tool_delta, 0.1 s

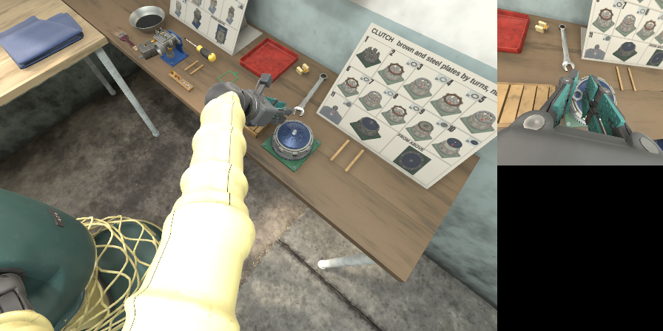R 82 551 429, 61 67 41, 55 1 -83, 18. Base. Camera 691, -2 91 42, 100 2 0

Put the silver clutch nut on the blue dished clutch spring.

R509543516497500501482 B500500500
